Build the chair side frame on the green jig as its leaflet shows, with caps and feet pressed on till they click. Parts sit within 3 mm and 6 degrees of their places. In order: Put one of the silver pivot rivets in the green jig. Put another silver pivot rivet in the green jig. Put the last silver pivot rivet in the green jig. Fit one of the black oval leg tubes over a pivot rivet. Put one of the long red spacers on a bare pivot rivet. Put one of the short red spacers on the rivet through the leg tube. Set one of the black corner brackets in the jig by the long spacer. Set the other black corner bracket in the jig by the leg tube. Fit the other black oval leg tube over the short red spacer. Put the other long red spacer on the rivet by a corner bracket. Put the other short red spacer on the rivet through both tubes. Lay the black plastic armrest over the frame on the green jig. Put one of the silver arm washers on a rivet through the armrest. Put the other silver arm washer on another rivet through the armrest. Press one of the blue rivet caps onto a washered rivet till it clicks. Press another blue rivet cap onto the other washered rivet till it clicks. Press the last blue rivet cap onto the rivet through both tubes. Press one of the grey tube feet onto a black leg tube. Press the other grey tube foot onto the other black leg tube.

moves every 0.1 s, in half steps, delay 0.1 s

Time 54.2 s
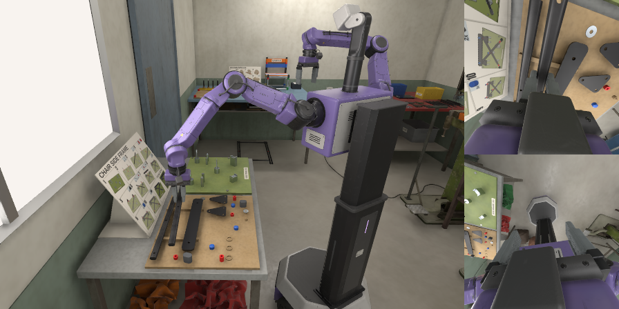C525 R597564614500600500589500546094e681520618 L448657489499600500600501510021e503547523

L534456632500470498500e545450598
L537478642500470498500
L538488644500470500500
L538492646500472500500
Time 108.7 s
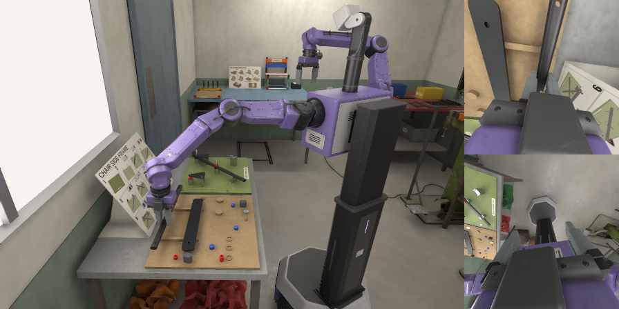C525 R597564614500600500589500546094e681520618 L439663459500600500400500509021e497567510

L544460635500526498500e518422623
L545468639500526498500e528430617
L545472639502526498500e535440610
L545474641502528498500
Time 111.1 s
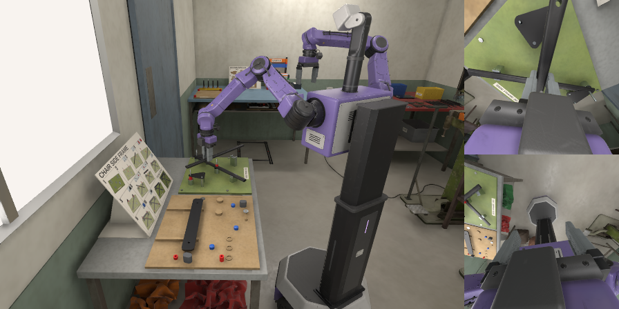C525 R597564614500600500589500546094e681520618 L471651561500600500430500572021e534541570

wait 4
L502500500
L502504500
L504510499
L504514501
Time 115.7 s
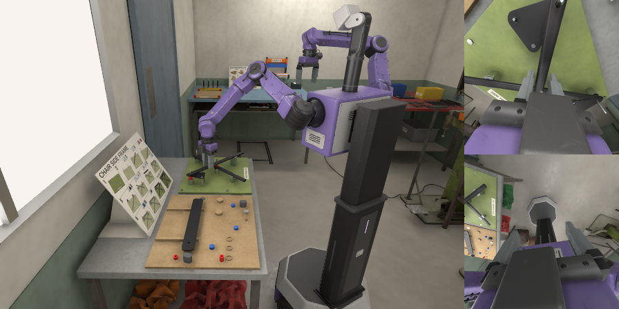C525 R597564615500600500589500546094e681520618 L471659560500600500430500572031e531545571

L516474392500514500500e484460460
L519488370500516500500e473466452
L521500359500516498500e461476445
L523508355500518498500e452480436
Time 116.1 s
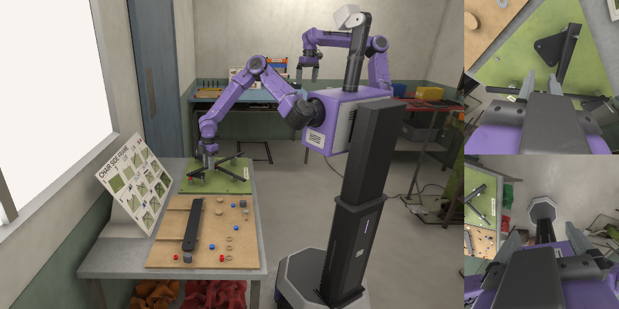C525 R597564614500600500589500546094e681520618 L474655542500600500436500577028e528539564

L523510355500518498500e449484429
L525512355498518500500e448488425
L523512353498518500500e448492421
L523512355498518500500e449496417
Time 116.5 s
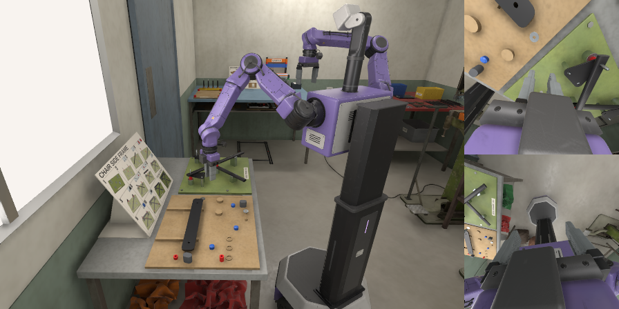C525 R597564615500600500589500546094e681520618 L477657519500600500444500583028e519537552

L523512353498518500500e451500412
L523512355500518500500e454506408
L523510353500518500500
L523510355500518500500
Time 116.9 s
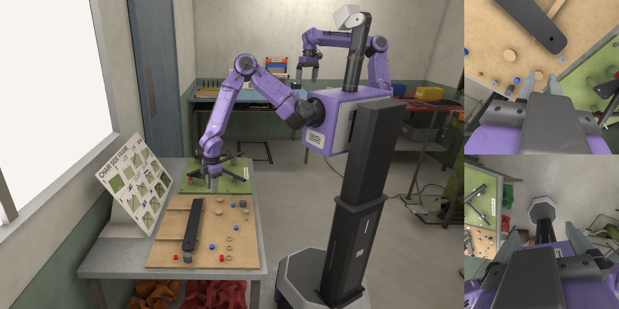C525 R597564615500600500589500546094e681520618 L481659496500600501453499588028e512537537

L523510355498518500500
L525512355498516500500
L523512355498516500500e471532411
L523512353498518500500
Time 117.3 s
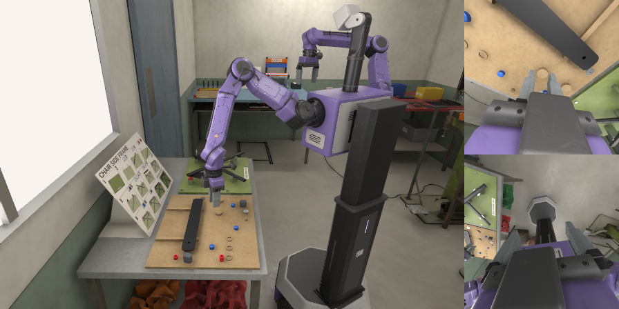C525 R597564614500600500589500546094e681520618 L484661474500600501461499592028e507540521

L523512355498518500500
L523512355498518500500
L523510355498518500500
L523510355498518500500
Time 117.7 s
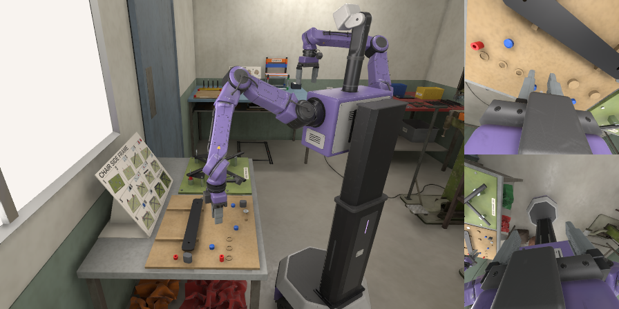C525 R597564614500600500589500546094e681520618 L488663451500600500471500596028e503547507

L521512359498518500500
L521512367498516500500
L518514388500514500500
L513512409500510500500e497564454
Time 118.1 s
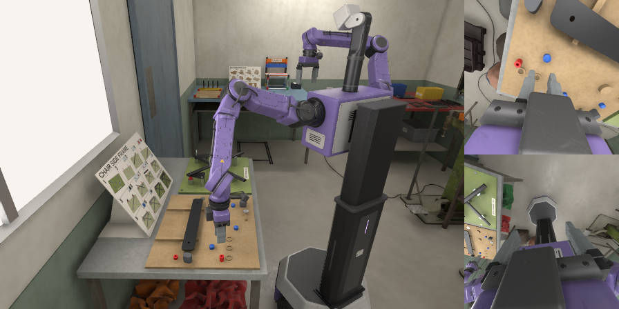C525 R597564614500600500589500546094e681520618 L491665429501600500480500598028e503557494

L509512436498508502500e496556470
L505510455
L504508475498504502500
L502506486
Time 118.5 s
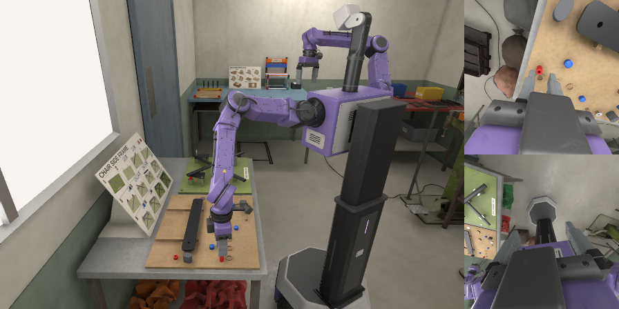C525 R597564614500600500589500546094e681520618 L492666421500600500483500599028e502565490

hold
hold
hold
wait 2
L500512502
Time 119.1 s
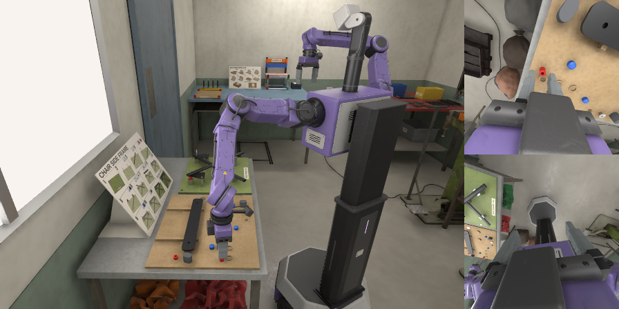C525 R597564614500600500589500546094e681520618 L492667420500600500484500599028e502566490

L501524504
L501534504
L498536502
L498528500
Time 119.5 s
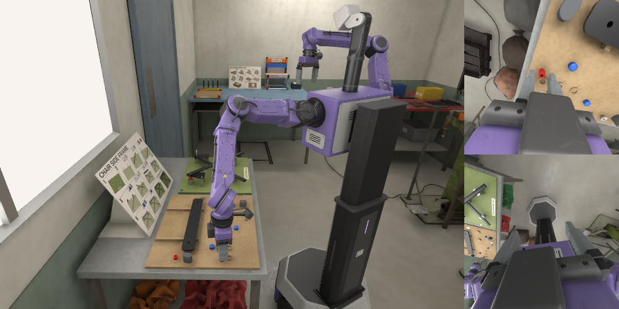C525 R597564614500600500589500546094e681520618 L492671420500600500484500599028e502568488

L500520500
hold
hold
hold
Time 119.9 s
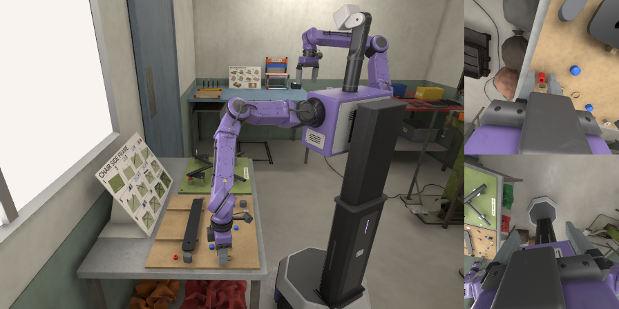C525 R597564614500600500589500546094e681520618 L492674420500600500484500599028e503569488

L500500500500500500472
hold
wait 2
L500498500
L501488504
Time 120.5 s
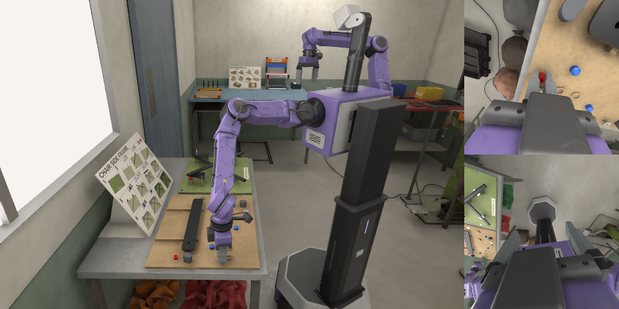C525 R597564614500600500589500546094e681520618 L492674420500600500484500599013e503569488

L498474514
L491466546
L482464582
L475468615
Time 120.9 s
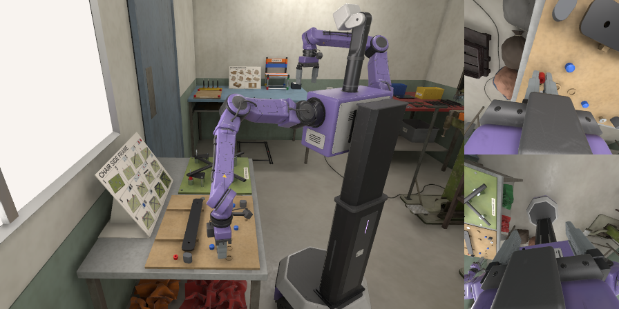C525 R597564614500600500589500546094e681520618 L491670425499600500484500599013e502563492

L471472634
L469478644
L470482648
L468484650
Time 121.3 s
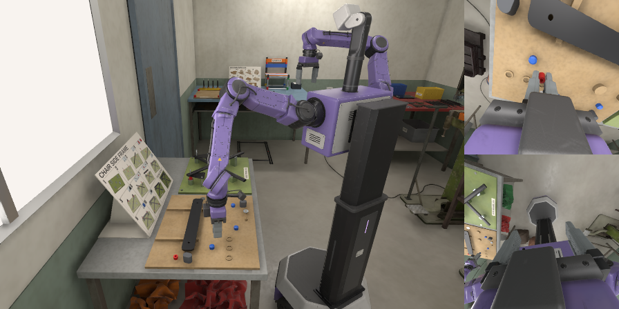C525 R597564615500600500589500546094e681520618 L486666447499600499484501599013e502551505

L468484650
L468482650e516458595
L470482648
L470482648
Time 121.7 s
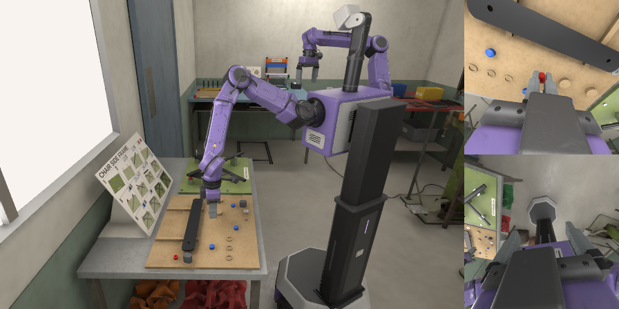C525 R597564614500600500589500546094e681520618 L481663470500600499484501599013e505543519

L470484648
L468484648
L468484648e533486596
L468482648e537492596
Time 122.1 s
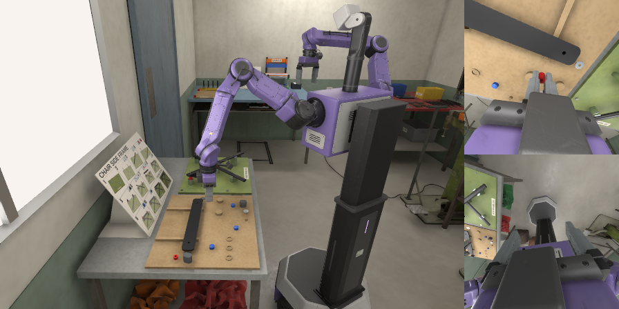C525 R597564614500600500589500546094e681520618 L476660493500600499484501599013e509539534

L470482648e540496595
L470484648e541500587
L470484648e543504583
L468484648e542508577
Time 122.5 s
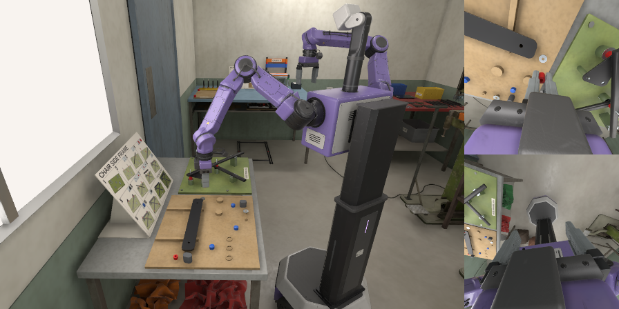C525 R597564615500600500589500546094e681520618 L471657517500600499484501599013e516539549

L470482648e543512572
L468482648e540516567
L470482648e537520561
L470484648e535524556
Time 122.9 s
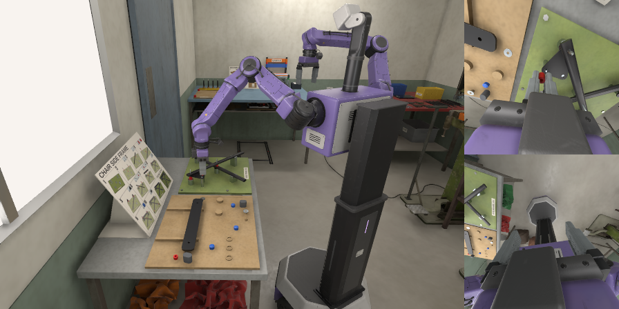C525 R597564615500600500589500546094e681520618 L465655540500600499484501599013e523541561

L470484648e529528548
L468482648e525530543
L468482648e518534538
L468482648e509538533
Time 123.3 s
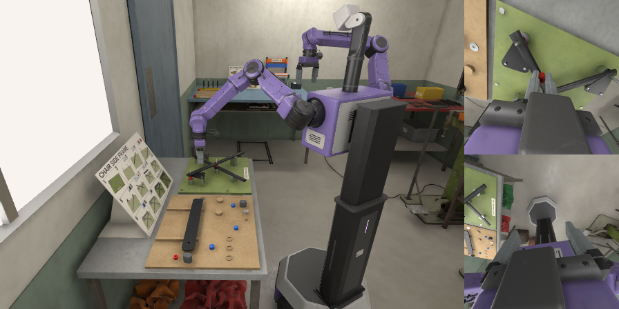C525 R597564614500600500589500546094e681520618 L460652563500600499484501599013e527546568

L469484646e504544530
L469484644502500500500e496550525
L470486638
L474490621
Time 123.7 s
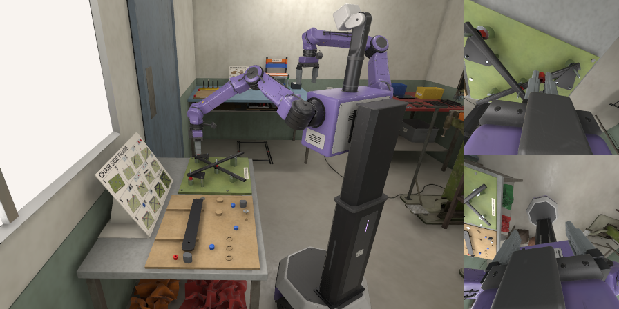C525 R597564615500600500589500546094e681520618 L455649586500600499484501599013e527553572

L479494600
L485500573
L489502550
L495504531
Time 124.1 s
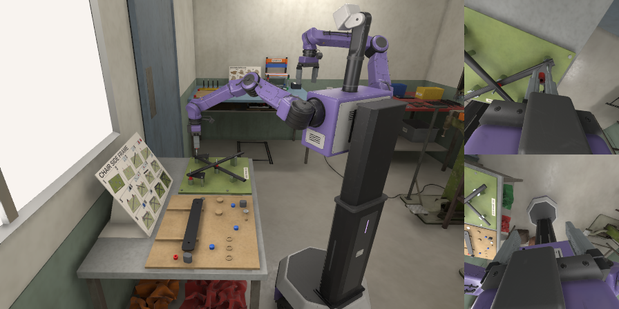C525 R597564615500600500589500546094e681520618 L452649600500600500484500599013e524560573

L496504517
hold
hold
hold
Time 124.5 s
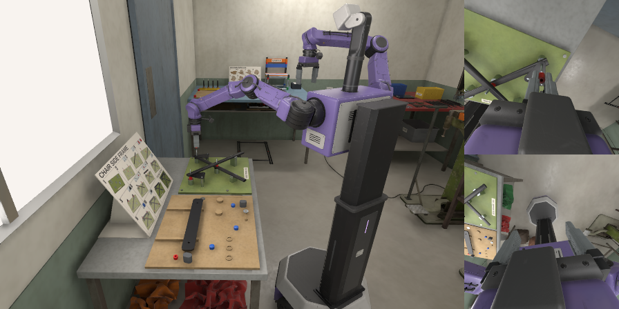C525 R597564615500600500589500546094e681520618 L452650602500600500484500599013e524562573

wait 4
L500502500
L502508500
L502512500
L502514498
L500514500
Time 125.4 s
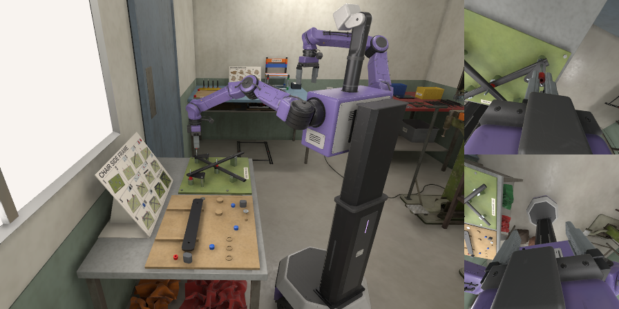C525 R597564614500600500589500546094e681520618 L452651602500600500484500599013e523563573

L500514500
L500516500
L500516500
L500516500
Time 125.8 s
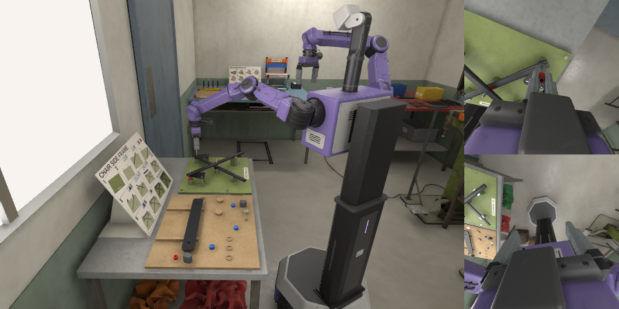C525 R597564614500600500589500546094e681520618 L452654602500600500484500599013e523564573

L500516500
L500516500
L500516500
L500514500
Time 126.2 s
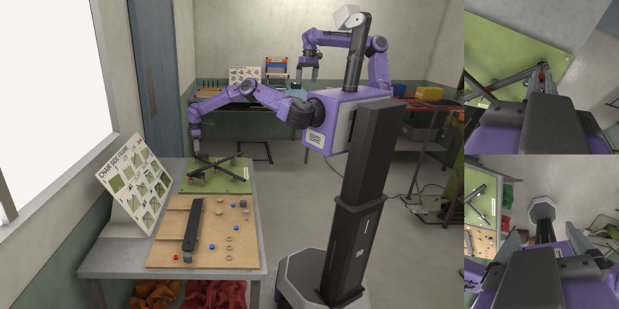C525 R597564615500600500589500546094e681520618 L452656602500600500484500599013e522566573

L500514500
L500514500
L500516500
L500516500
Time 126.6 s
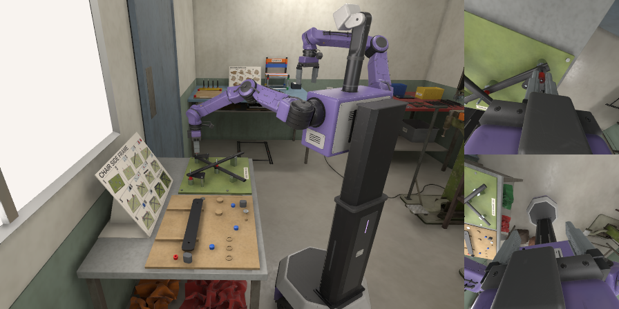C525 R597564615500600500589500546094e681520618 L452658602500600500484500599013e522567573

L500516500
L500516500
L502514500
L502514498
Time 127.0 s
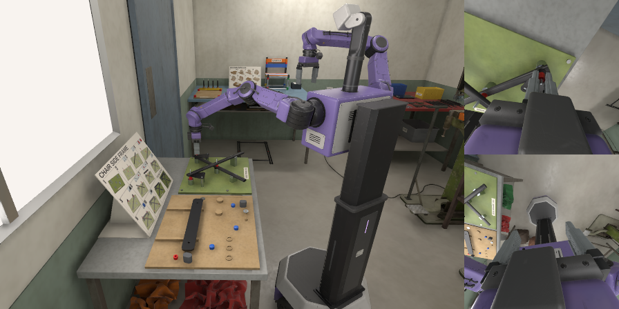C525 R597564615500600500589500546094e681520618 L452661602500600500484500599013e522569573

L500512500
L500510500
hold
hold
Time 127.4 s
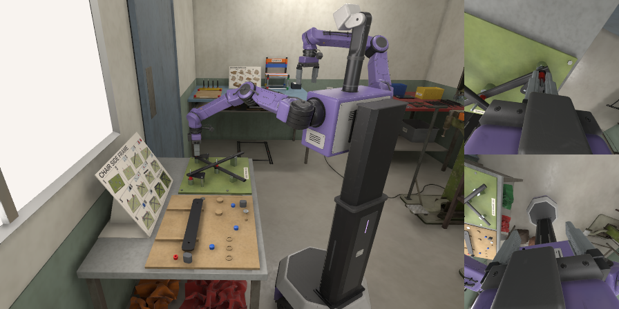C525 R598564614500600500589500546094e681520618 L452662602500600500484500599013e521570573

hold
L500488498
L501470494
L501438480e514450502
L501416455500500500515e522430499
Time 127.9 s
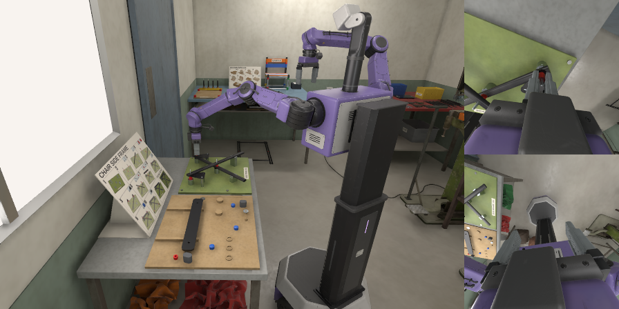C525 R597565615500600500589500546094e681520618 L452659601500600501484499599013e522567573

L502416419
L503432384
L502462362
L500488350498500498500
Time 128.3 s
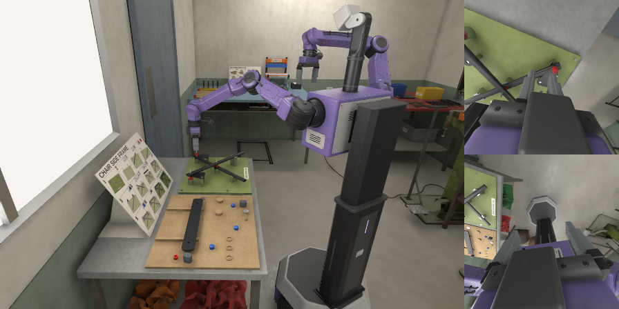C525 R598564614500600500589500546094e681520618 L452647587499600501484499599028e525554571

L502506348e487460468
L503512346e481470466
L504514348
L503514346
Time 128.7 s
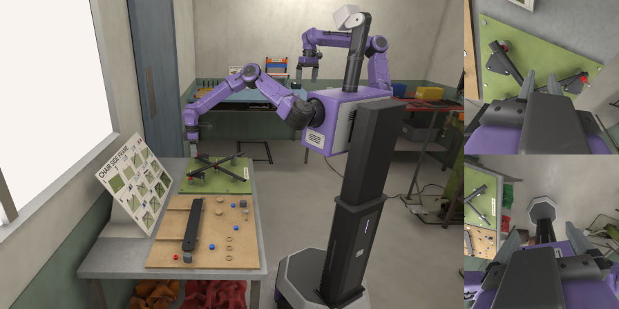C525 R597564615500600500589500546094e681520618 L452649563500600500484500599028e523548565

L503514346
L503516346e463486445
L502516348e461492443
L504516348e461496439
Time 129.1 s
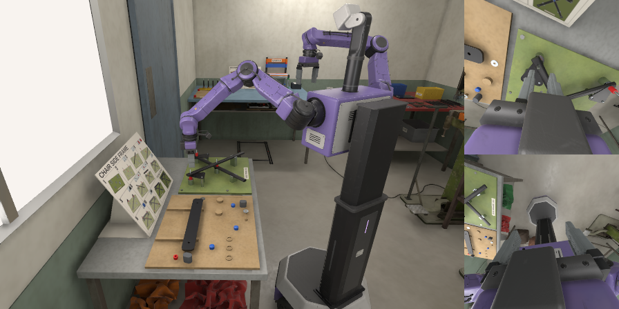C525 R597564614500600500589500546094e681520618 L453651539500600500484500599028e517545556

L504514348e458500434
L504514348e457502428
L502514348e459506425
L501516346e460512421
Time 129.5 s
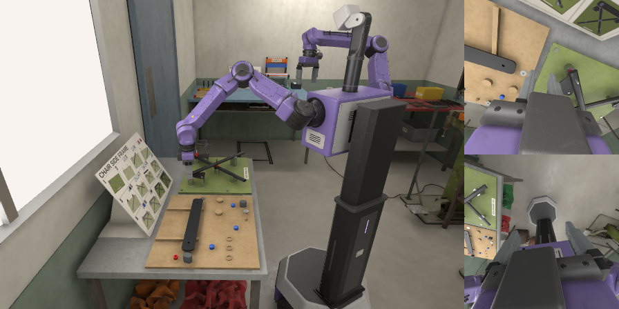C525 R597564615500600500589500546094e681520618 L453653515500600500484500599028e510545545

L501516346e461516417
L504516348e463522415
L504514348
L504514348
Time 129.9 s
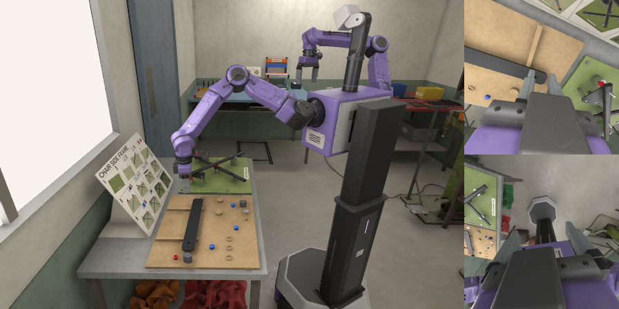C525 R597564614500600500589500546094e681520618 L453656491501600500484500599028e504548532

L503514346
L504514348
L504514348
L502516348
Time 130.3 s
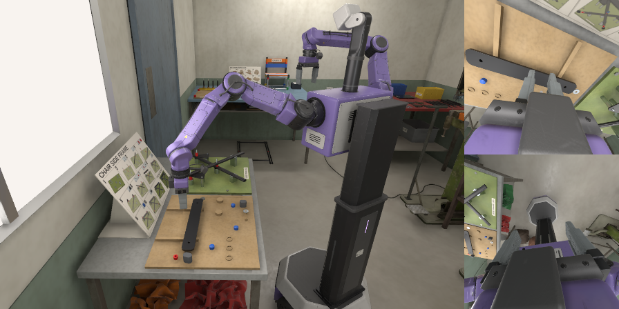C525 R597564614500600500589500546094e681520618 L454658467501600500484500599028e500553516

L502516348
L502516348
L502518350
L503522356
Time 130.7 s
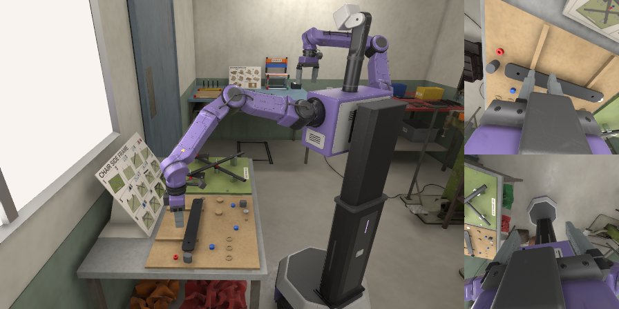C525 R597564614500600500589500546094e681520618 L454661443501600500484500599028e499564499

L503530374
L503534398
L502536429
L499532456
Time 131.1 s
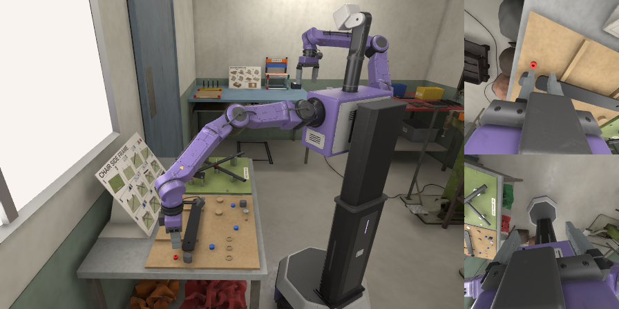C525 R597564614500600500589500546094e681520618 L455666425501600501484500599028e503578485

L499524478
L497516490
hold
hold
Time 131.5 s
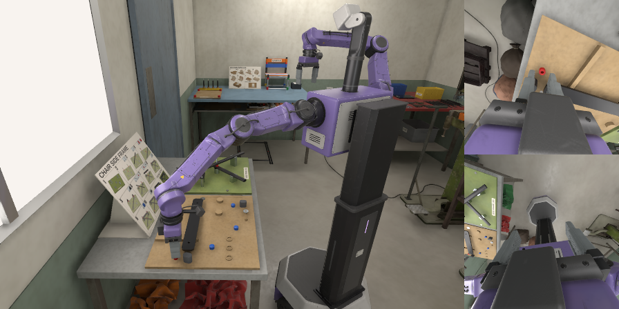C525 R597564614500600500589500546094e681520618 L454669422501600500484500599028e506583481

hold
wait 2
L500508502
L498518502
L498526502
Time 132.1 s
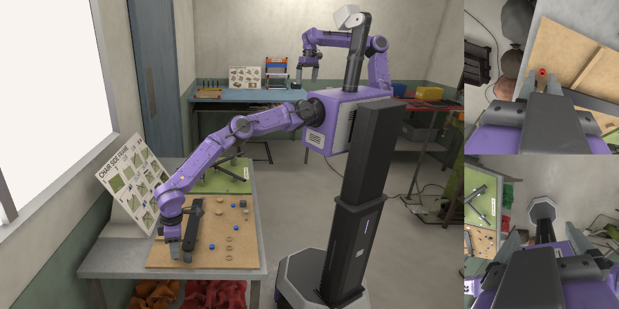C525 R597564614500600500589500546094e681520618 L454670422500600500484500599028e506584480

L498528502
L500522500
L500514500
hold
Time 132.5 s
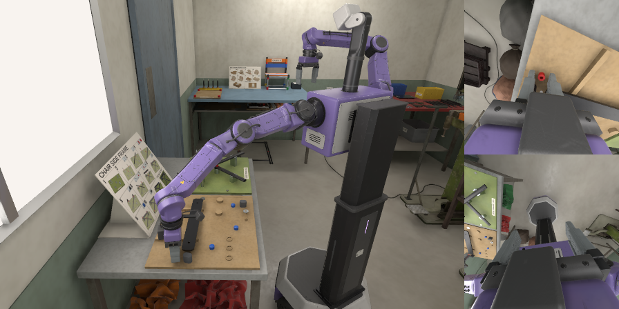C525 R597564614500600500589500546094e681520618 L454674422501600500484500599028e507587479

hold
hold
L500500500500500500471
hold
hold
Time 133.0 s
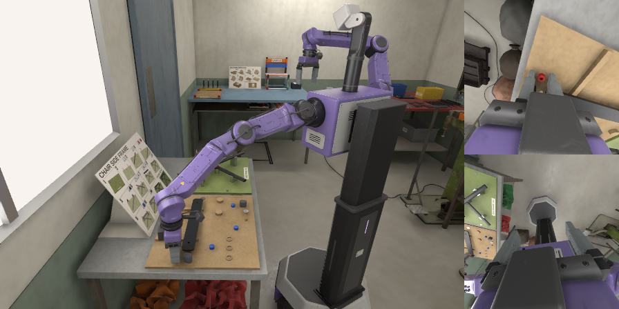C525 R597564614500600500589500546094e681520618 L454674422500600500484500599015e507587479

hold
L502498500
L502486500
L503468504
L503440518
